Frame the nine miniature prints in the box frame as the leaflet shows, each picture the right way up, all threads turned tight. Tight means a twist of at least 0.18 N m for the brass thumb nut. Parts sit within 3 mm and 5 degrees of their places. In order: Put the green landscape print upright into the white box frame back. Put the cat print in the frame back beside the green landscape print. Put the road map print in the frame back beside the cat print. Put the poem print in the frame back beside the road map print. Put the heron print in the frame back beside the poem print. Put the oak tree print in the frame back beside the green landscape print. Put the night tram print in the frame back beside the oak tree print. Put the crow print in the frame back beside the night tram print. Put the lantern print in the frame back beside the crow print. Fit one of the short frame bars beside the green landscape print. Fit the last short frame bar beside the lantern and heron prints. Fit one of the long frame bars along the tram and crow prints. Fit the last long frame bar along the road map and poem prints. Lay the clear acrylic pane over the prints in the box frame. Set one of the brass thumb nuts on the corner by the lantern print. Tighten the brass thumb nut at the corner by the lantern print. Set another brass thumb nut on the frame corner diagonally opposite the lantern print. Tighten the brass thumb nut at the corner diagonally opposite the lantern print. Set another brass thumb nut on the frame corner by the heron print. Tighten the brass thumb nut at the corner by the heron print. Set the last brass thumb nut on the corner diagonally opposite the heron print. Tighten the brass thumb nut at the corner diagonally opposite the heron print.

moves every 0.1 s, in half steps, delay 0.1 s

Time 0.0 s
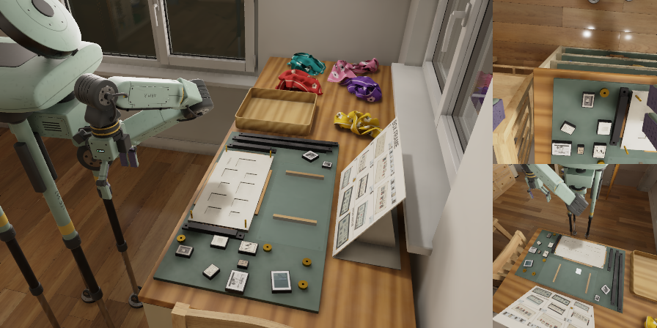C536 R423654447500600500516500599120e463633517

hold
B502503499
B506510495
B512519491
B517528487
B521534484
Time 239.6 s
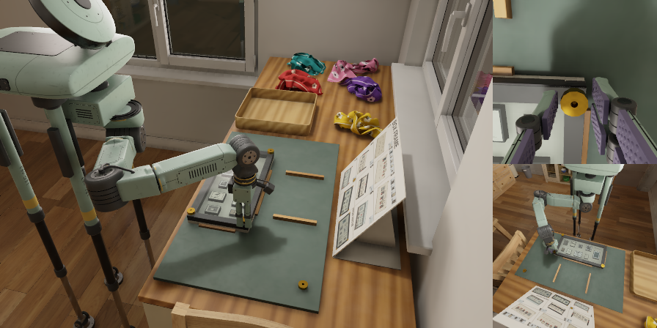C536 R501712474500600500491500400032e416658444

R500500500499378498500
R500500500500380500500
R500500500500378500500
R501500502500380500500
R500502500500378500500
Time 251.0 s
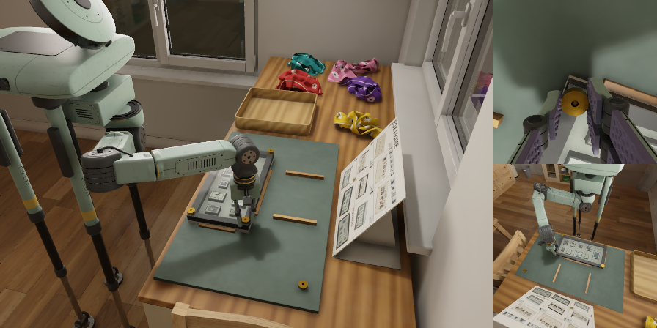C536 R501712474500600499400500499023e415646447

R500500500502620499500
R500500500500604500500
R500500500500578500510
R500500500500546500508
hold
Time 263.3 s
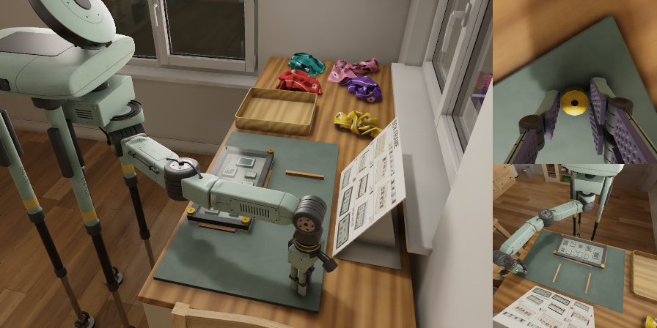C536 R540720421500600500431500428025e460665463

hold
hold
hold
R500500500500500500490
hold
hold
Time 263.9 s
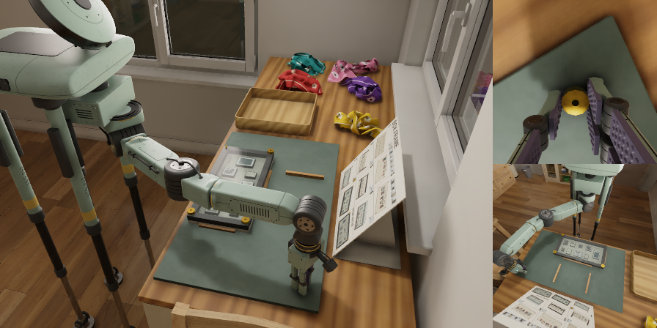C536 R540721421500600500431500428023e460665463

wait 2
R500480500
R500458500
R500426500
R500412504500496500500
R491416525500476500500
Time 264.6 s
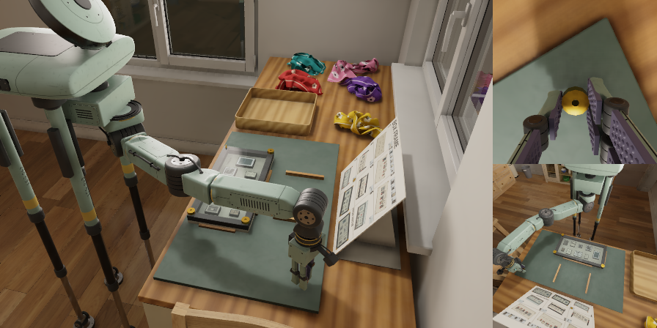C536 R540713421500600500431500428023e461662464

R482438551500454500500
R471460571500430500500
R464482591501414502500
R459496606501402502500
R458502613503396503500
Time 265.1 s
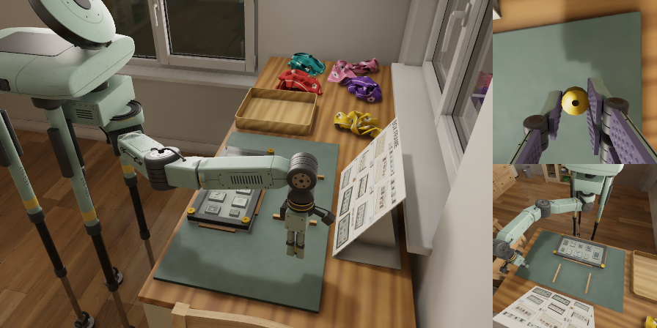C536 R535698435501600499470499404023e448653457

R458502613503394503500
R459502614503392501500
R458500613503396501500
R458500613503394501500
R457502611502394504500
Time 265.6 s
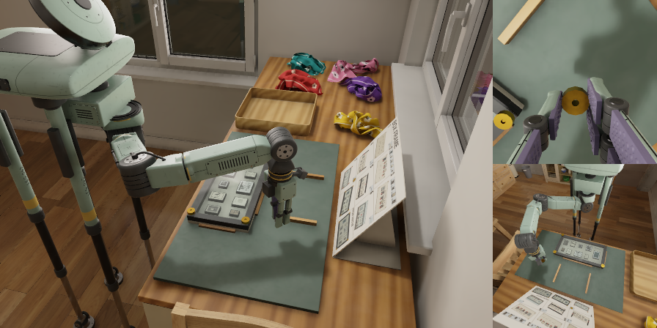C536 R524698464501600499559499419023e435652451

R457502615501392502500
R458500613501394502500e503498501
R459500614503392501500e506492504
R457500615503392503500e518498508
R458502613501394502500
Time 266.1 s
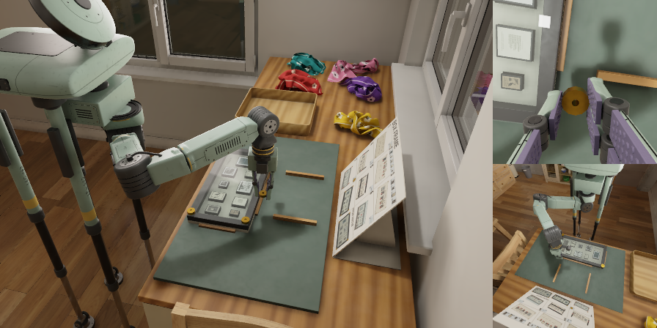C536 R513698492501600499600499501023e434652450

R459502614501394502500
R458502613501394502500e536490520
R460500612503396501500e539482525
R457500615503392501500e552494531
R457500615503392501500
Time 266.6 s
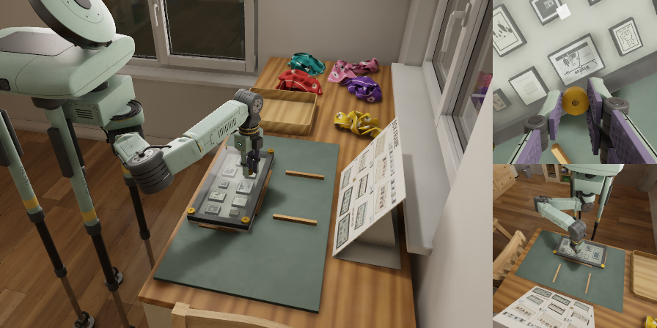C536 R502698521500600499559501581023e443651454

R458500613501394502500
R459500610500396500500
R460500612500396500500e571498557
R459500614501394502500e567478568
R459500610501396502500e568486576
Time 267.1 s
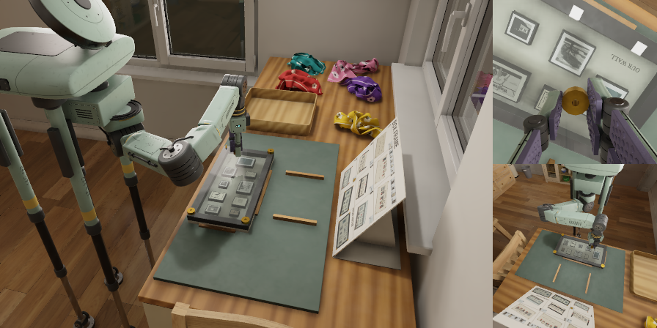C536 R491698550500600499467501595023e461653467

R458500608503398501500e570506581
R464500601502406499500e567514583
R471504581502424499500e551514572
R481508549501454502500
R491510521501478502500
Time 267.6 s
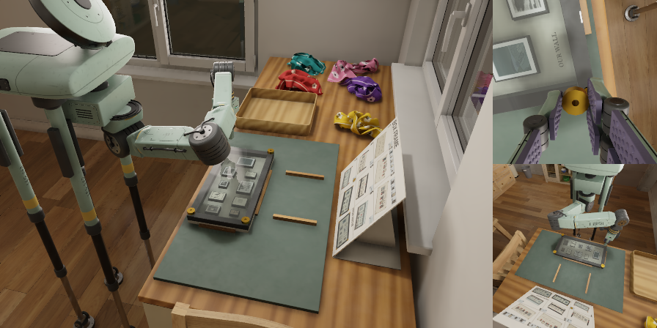C536 R481699576500600499408501538023e478653487

R497508508502490499500
R498506505
R499502503500498500500
hold
hold
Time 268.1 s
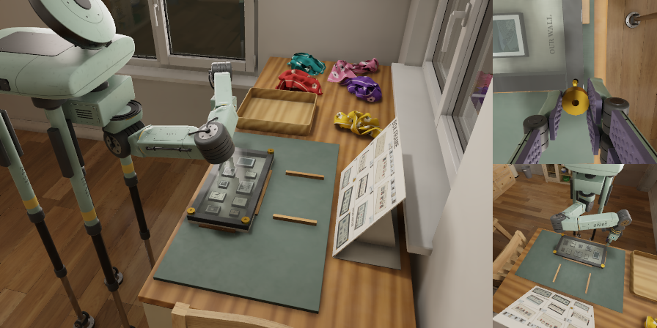C536 R480700579500600500404500528023e480654490

R500514500500492500500
R500528500500484500500
R500536500500480500500
R502536499500480500500
R500528500500486500500
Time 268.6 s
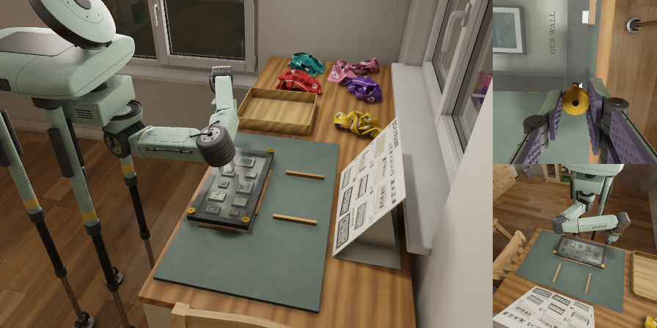C536 R480705579500600500402500518023e480658490

R500520500
R500516500
R502514499
R500508500
hold
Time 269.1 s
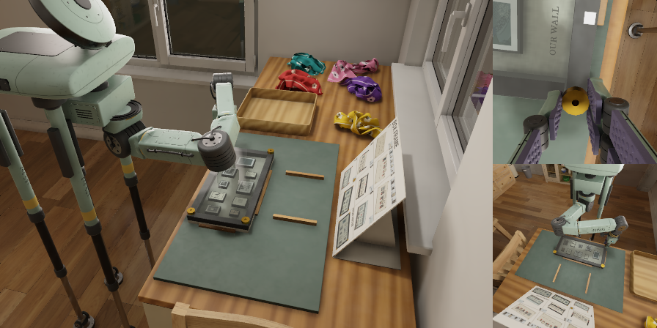C536 R480711579500600500401500512023e481661490

hold
R500502500500548500500
R500502500500596500500
R500502500500620500500
R500502500500622500500
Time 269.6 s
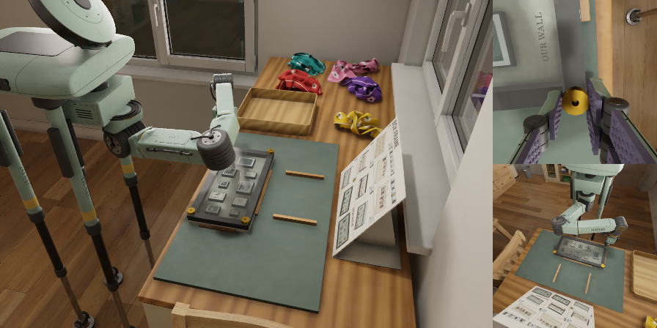C536 R480711579500600500410500543023e480659489

R500502500500620500500
R500502500500618500500
R500502500500618500500
R500502500500620500500
R501502502500620500500e494482502
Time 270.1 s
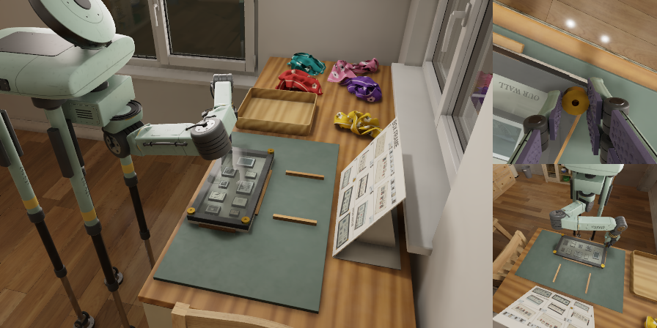C536 R480711579500600500495500600023e477649489

R501502502500622500500e497486503
R501502502500622500500e503504501
R501502502500620500500e501500502
R501502502500620500500e501500502
R501502502500620500500e501500502
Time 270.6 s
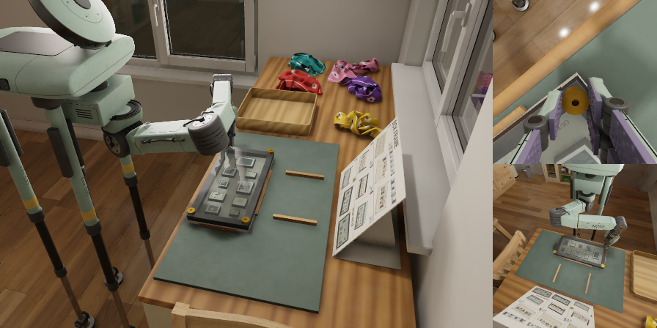C536 R480711579500600500585500552023e476646489

R501502502500620500500e499494503
R501502502500620500500e503504501
R503502501500620500500e501500502
R503502501500622500500e504512500
R503502501500620500500
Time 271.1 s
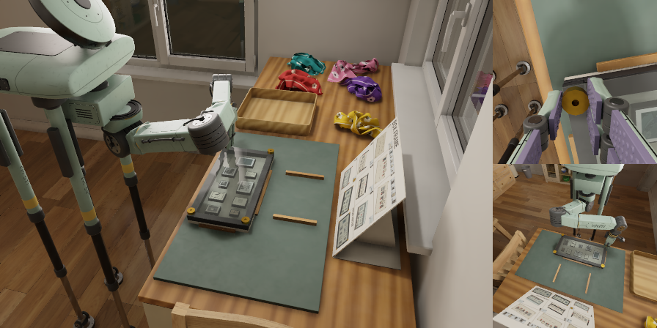C536 R480711579500600500586500450023e476645489

R503502501500620500500e502504499
R503502501500618500500e501500502
R502502499500620500500e502508499
R502502499500622500500e500502500
R502502499500620500500e500500500
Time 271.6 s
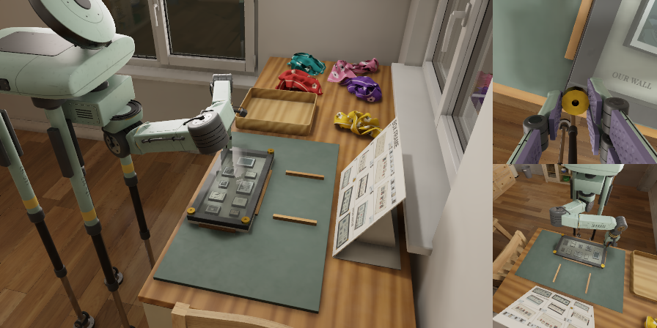C536 R480711579500600500497500400023e476645489

R502502499500622500500e502504499
R502502499500616500500
R502502499500602500500e492478501
R500502500500578500510
R500502500500546500509
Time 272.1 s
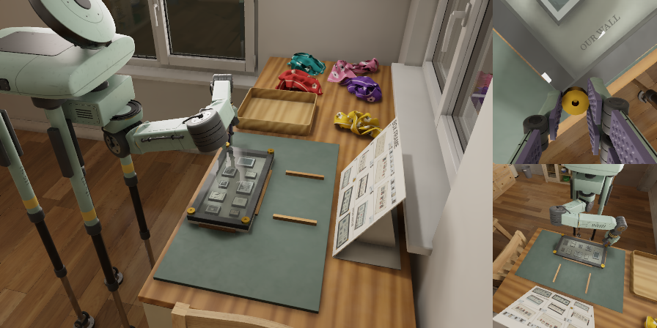C536 R480711579500600500414500450023e475643489

hold
hold
R500498500500492500500
R500500500500452500500
R499500498500408500500
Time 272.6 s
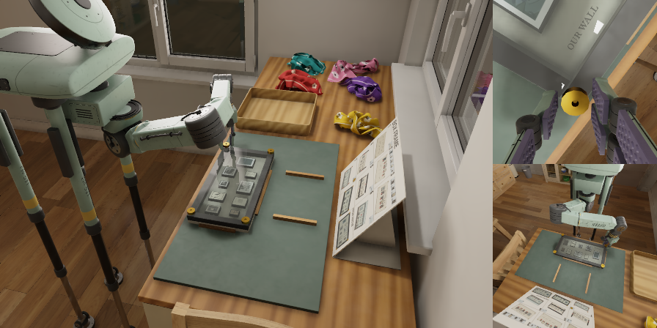C536 R480711579500600500406500467032e474641489

R499500498500384500500e516548498
R500500500500380500500
R501500502500378500500
R500500500499378498500
R500500500499380498500e513542499
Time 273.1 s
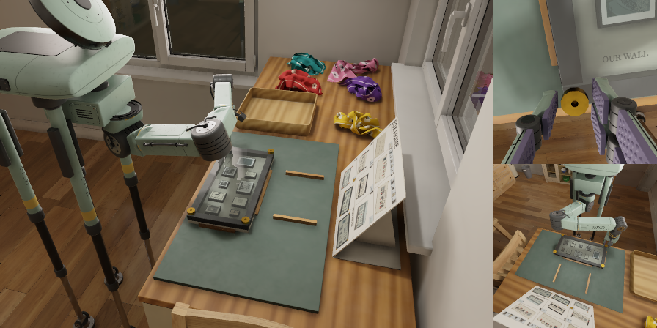C536 R480711579500600500473500404032e478652489

R500502500500376500500
R500502500500378500500
R500500500500378500500
R498500501500378500500
R500500500500378500500e503514503
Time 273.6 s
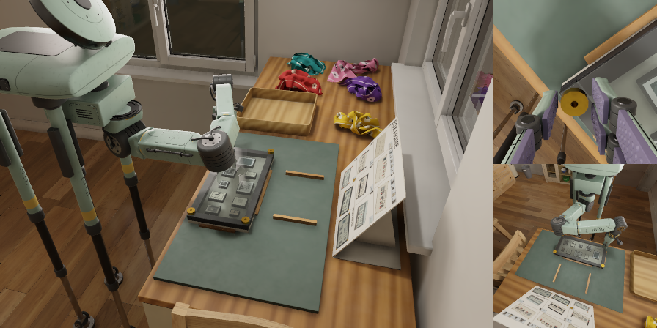C536 R480712579500600500572500431032e481661489

R500500500500380500500e500500500
R500500500500380500500
R500500500500378500500e502502504
R500500500500376500500e498492496
R500500500500378500500
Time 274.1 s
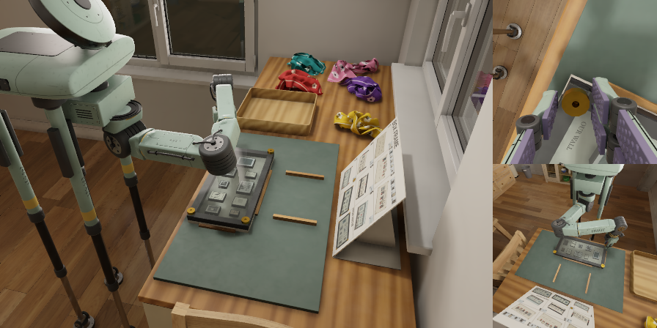C536 R480712579500600500595500531032e481664490

R500500500500378500500e500498500
R502500499500380500500e498490501
R502500499500376500500
R500500500500378500500e502508499
R500500500502380499500e497494499
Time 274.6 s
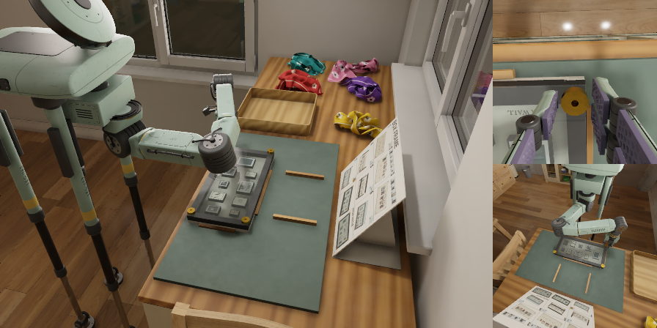C536 R480711579500600500516500599032e481663490

R500500500500376500500
R499500498500380500500e503514501
R500502500500400500500e498490501
R500500500500424500485
R500498500500456500500
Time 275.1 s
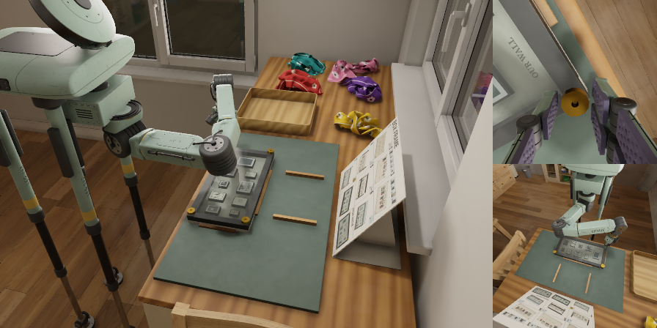C536 R480712579500600500424500565032e481664490

R500500500500482500500
hold
hold
hold
hold
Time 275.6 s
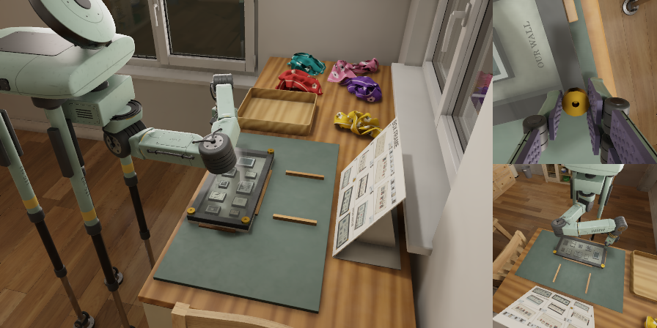C536 R480711579500600500413500548024e481663490

R498500501500500500490
hold
hold
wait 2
R498500501500548500500
R498500501500596500500
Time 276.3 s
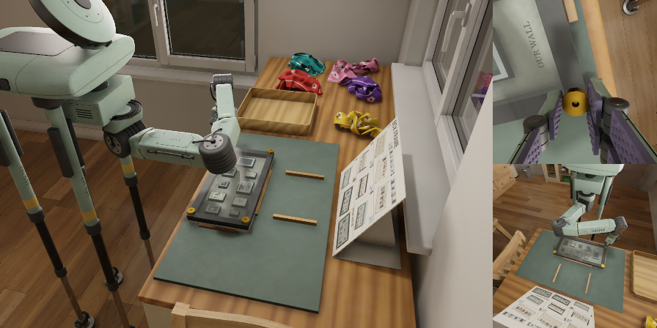C536 R480711579500600500413500550023e481663490

R498500501500622500500
R499500503500624500500
R501500502500622500500
R501500502500622500500e486454497
R501500502500624500500
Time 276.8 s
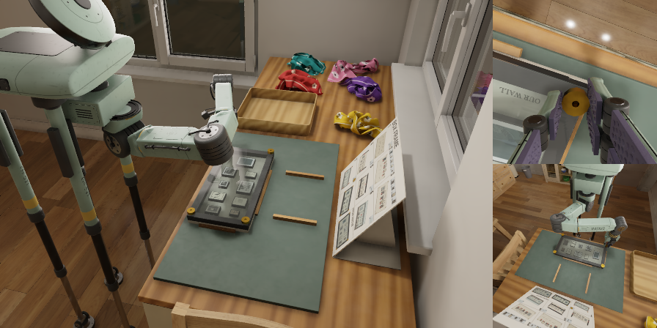C536 R480711579500600500502500600023e479655489

R501500502500622500500
R501500502499620498500
R500500500499620498500e496486500
R500500500500622500500e499500498
R502500499500622500500e506514498
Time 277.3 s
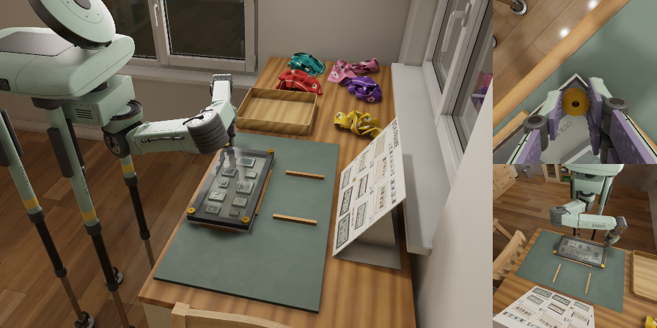C536 R480711579500600500589500546023e476645489

R500500500500622500500
R502500499500622500500e502506499
R500500500500624500500e498498501
R500500500500622500500e500502500
R500500500500622500500e499500498
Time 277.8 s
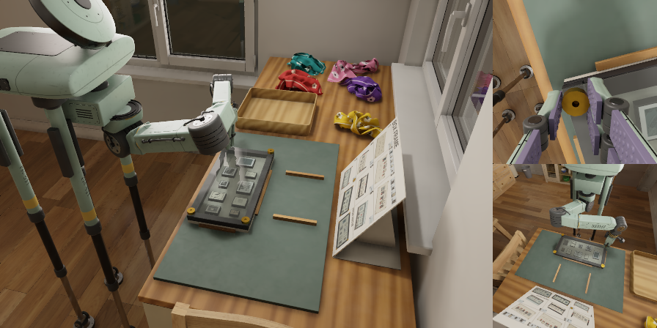C536 R480712579500600500581500442023e476646489

R500500500500620500500e500498500
R499500498500622500500e500502500
R499500498500622500500e500500500
R499500498500622500500e503508501
R499500498500622500500
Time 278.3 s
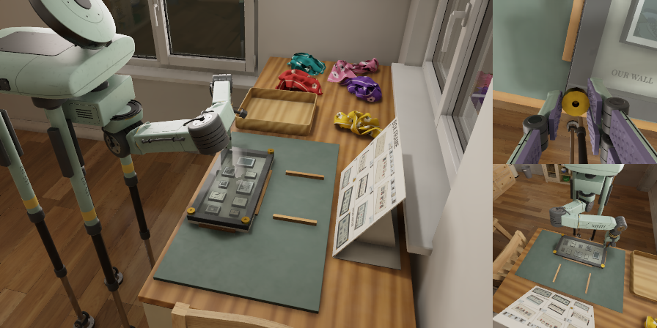C536 R480712579500600500488500401023e476646489

R499500498501624502500e500504500
R499500498501618502500e498498501
R499500498501600502500
R497500499498576501510e493478505
R498500501498544501509
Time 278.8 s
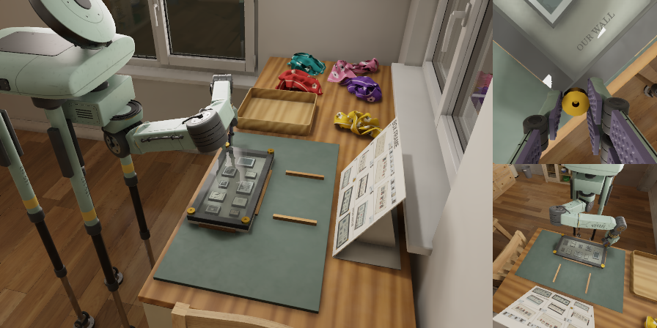C536 R480712579500600501410501456023e475644489

hold
hold
R500500500500492500500
R500500500500452500500
R500500500500408500500
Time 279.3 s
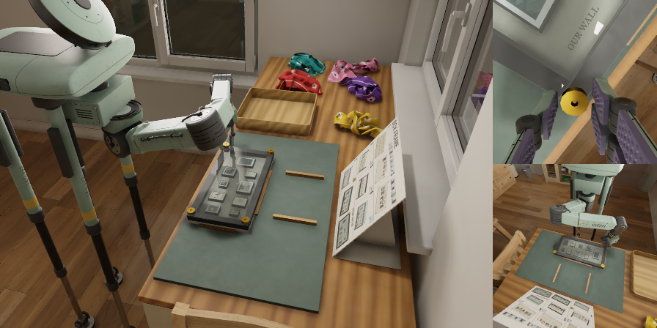C536 R480712579500600500407500464033e475642489

R500500500500382500500
R500500500500380500500
R500502500500378500500e515546500
R500502500500378500500
R500500500500380500500
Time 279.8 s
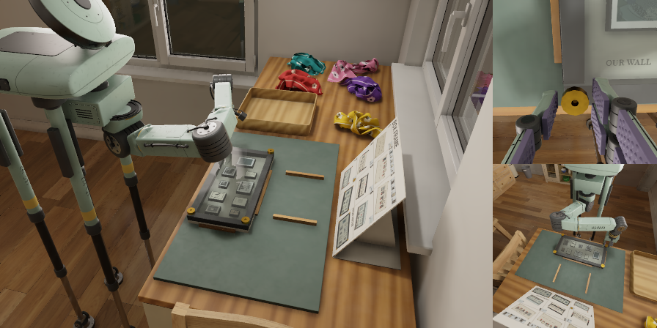C536 R480712579500600500484500401033e478652489

R500500500500378500500e512544502
R500500500500378500500
R500502500500378500500
R500500500500378500500
R500500500500380500500e501502502
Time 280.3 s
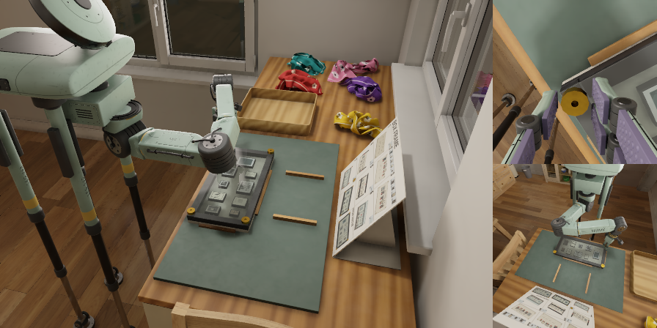C536 R480712579500600500579500439033e481662490

R500500500500378500500e499496498
R500500500500378500500
R500500500500378500500e500498500
R500500500500380500500e498492496
R500500500500378500500
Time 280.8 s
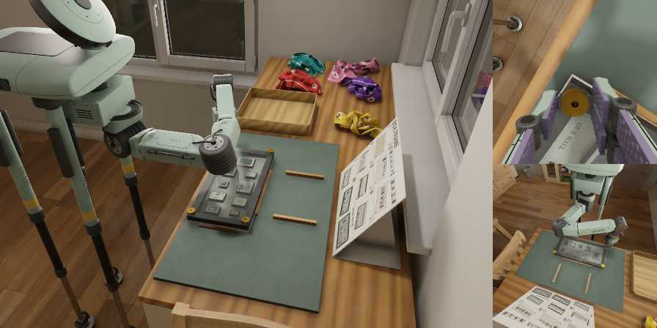C536 R480712579500600500591500541033e481664490

R500500500500378500500e501500502
R502500499500378500500e498490501
R500500500500378500500
R500500500500378500500e499498498
R500500500500378500500e498494496
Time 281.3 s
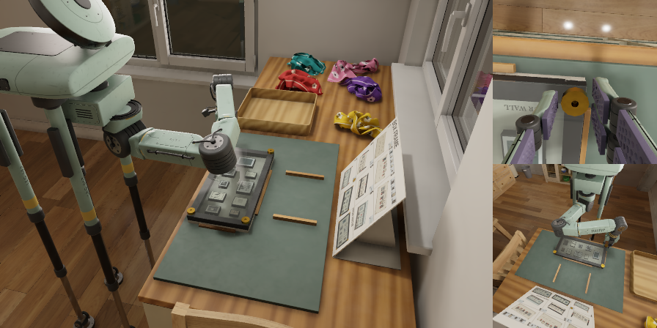C536 R480712579500600500506500600033e481664490

R500500500500378500500
R500500500500382500500e501502502
R500500500500398500500e497488497
R500500500500424500485
R500500500500456500500
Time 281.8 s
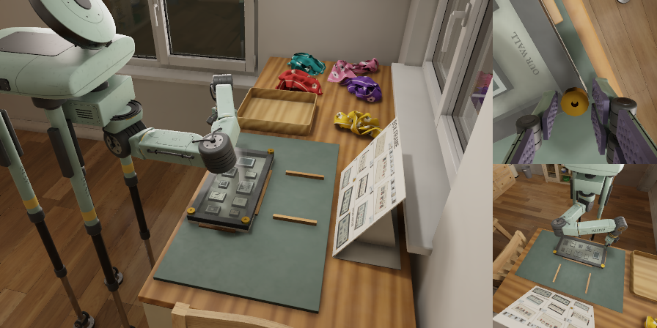C536 R480712579500600500419500559033e481663490

hold
hold
hold
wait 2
R498500501500500500490
hold
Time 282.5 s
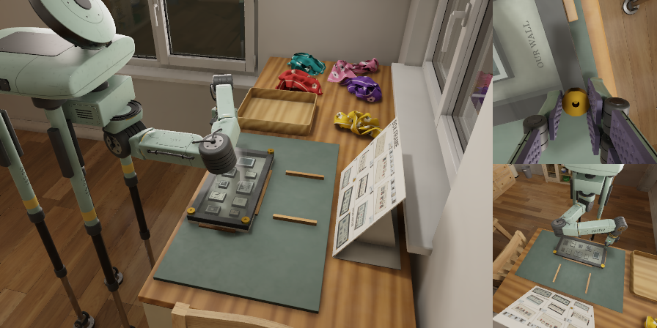C536 R480712579500600500413500549024e481663490

hold
hold
hold
R498500501500548500500
R498500501500596500500
R498500501500620500500
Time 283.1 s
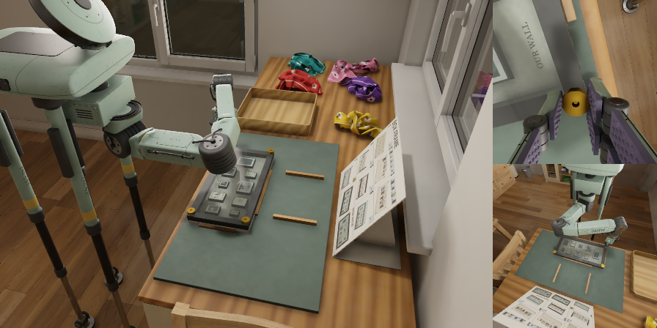C536 R480712579500600500418500558023e481662490

R498500501500622500500
R498500501500624500500
R498500501500622500500
R501500502500622500500
R501500502500622500500
